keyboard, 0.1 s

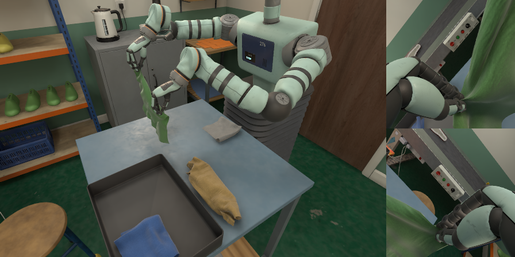R -213 307 781, -11 99 -8, -80 -14 -58, 0, tips 13 32 105, 19 41 105, 4 40 105. L -115 398 625, -13 99 -6, 88 14 45, 0, tips 14 -33 105, 18 -43 106, 5 -41 104. Base. Camera 576, -1 60 80, 100 1 0

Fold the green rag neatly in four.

-
